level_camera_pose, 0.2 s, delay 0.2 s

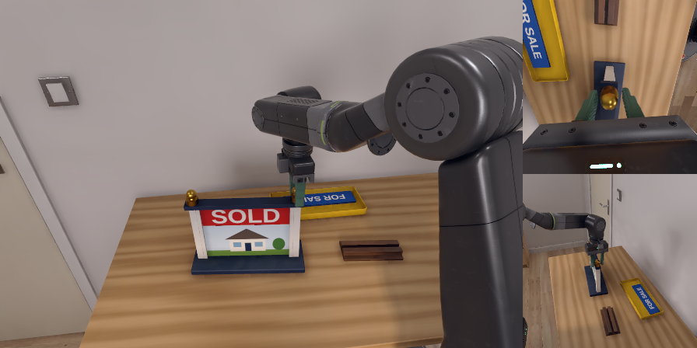R 70 464 621, 0 100 0, 15 0 -99, 41. Camera 682, -2 54 84, 100 3 0
R517616405500600500515500401041

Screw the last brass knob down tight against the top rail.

R518616405500600500587500451041
